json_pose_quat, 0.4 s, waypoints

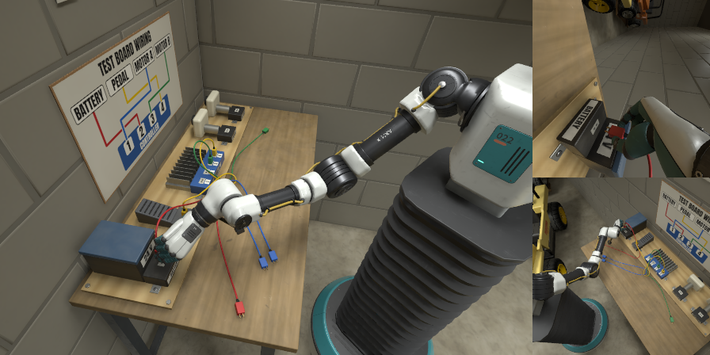R 679 -457 109, 49 -62 -61, 78 63 -1, 7, tips 15 32 124, 15 63 125, 6 45 65, -10 42 58, -22 41 52. Base. Camera 784 20 782, -51 -53 -68, -76 65 6
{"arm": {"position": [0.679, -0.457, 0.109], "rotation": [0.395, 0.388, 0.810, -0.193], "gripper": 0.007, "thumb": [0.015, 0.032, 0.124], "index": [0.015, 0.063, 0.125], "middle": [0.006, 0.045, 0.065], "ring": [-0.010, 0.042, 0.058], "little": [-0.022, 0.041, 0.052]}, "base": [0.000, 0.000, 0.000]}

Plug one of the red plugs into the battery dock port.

{"arm": {"position": [0.679, -0.458, 0.088], "rotation": [0.400, 0.384, 0.808, -0.199], "gripper": 0.000, "thumb": [0.015, 0.038, 0.122], "index": [0.016, 0.057, 0.124], "middle": [0.006, 0.044, 0.065], "little": [-0.021, 0.041, 0.052]}}
